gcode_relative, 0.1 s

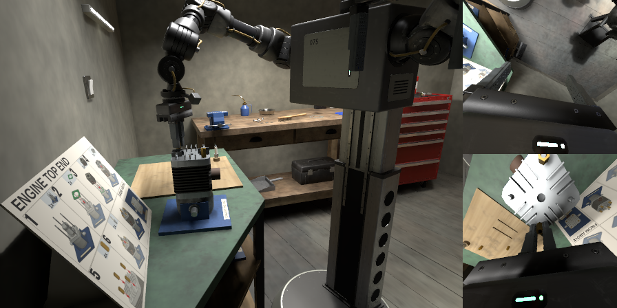R 589 -149 224, 0 0 -100, 82 58 0, 12. L 485 407 427, 0 0 -100, 0 100 0, 110. Base. Camera 848 605 425, -48 -83 -30, -86 51 -4

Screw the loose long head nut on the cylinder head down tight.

T1 G91 G1 X0.0 Y0.0 Z0.0 A0.0 B0.1 C-5.8 S0.0
